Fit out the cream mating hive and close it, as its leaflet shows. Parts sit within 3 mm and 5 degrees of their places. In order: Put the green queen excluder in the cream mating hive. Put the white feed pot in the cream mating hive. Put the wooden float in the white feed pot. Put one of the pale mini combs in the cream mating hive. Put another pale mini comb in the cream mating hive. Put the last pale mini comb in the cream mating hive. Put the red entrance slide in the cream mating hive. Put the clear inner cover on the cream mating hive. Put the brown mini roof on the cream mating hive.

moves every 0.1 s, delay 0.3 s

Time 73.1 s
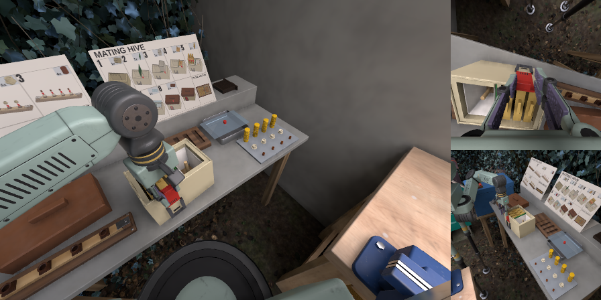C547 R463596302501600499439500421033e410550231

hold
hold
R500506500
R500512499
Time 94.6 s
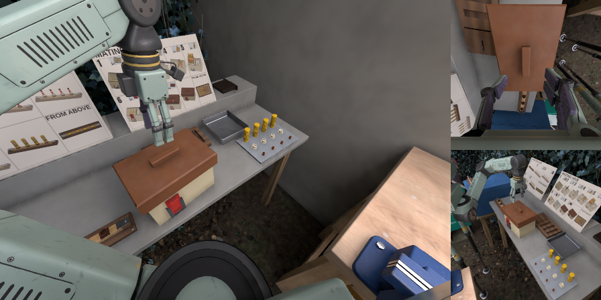C547 R456565329489599489568500427069e418532261

hold
hold
hold
hold
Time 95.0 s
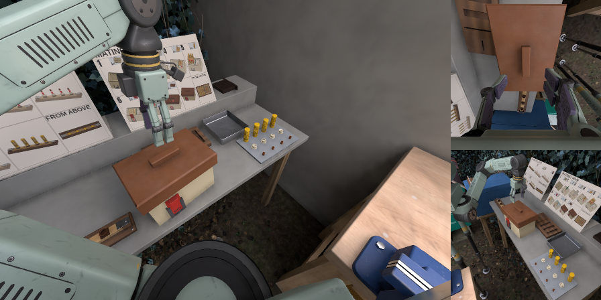C547 R456566329488599489568500427070e418532261

hold
hold
hold
hold
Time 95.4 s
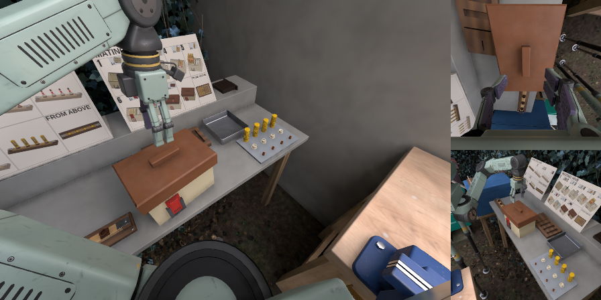C547 R456566329488599489568500427070e418532261

done
